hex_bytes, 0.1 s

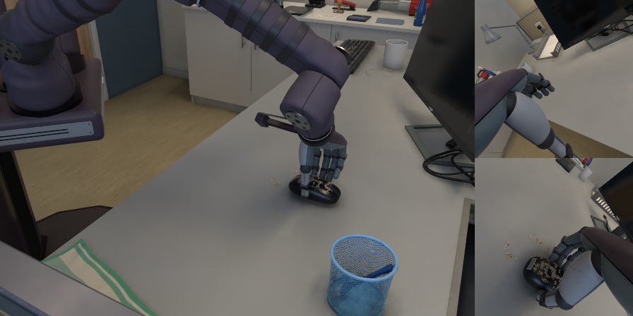R 151 481 723, 0 100 0, 47 0 88, 52, tips 15 6 140, 21 74 141, 4 74 141, -13 72 136, -27 70 121. L 44 231 1164, 0 100 0, -96 0 -27, 114, tips 15 24 137, 21 -109 141, 4 -109 141, -13 -110 136, -28 -111 118. Camera 510, 0 50 86, 100 0 0

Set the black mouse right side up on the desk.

8F478E7DA800800800AAB800800800800800800800800800800800800800800800800800800800800800000800800800800800800800800800800800800800800800
